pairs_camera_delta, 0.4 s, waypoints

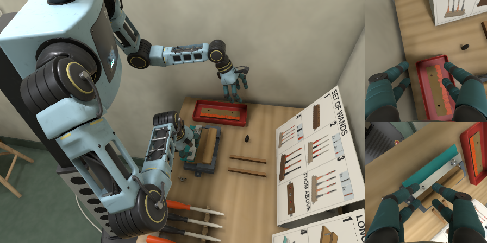R 26 94 930, 33 41 85, 63 -76 12, 23, tips 18 -20 131, 19 19 131, -19 20 131, -19 -20 131. L 241 -121 1060, 50 66 56, -44 75 -49, 66, tips 19 41 131, 19 -41 131, -19 -41 131, -19 41 131. Base. Camera 837, -7 -68 -73

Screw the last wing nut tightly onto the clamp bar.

R: position x=-22 y=+80 z=-38 rotation rx=-20.3 ry=-24.2 rz=-14.3 grip=-1 thumb thumb_x=+0 thumb_y=+1 thumb_z=+0 index index_x=+0 index_y=+0 index_z=+0 middle middle_x=+0 middle_y=+0 middle_z=+0 ring ring_x=+0 ring_y=+0 ring_z=+0 | L: position x=+0 y=+0 z=+0 rotation rx=+0.0 ry=+0.0 rz=+0.0 index index_x=+0 index_y=-1 index_z=+0 middle middle_x=+0 middle_y=-1 middle_z=+0 ring ring_x=+0 ring_y=+0 ring_z=+0 | base forward=+0 left=+0 turn_left=+0.0
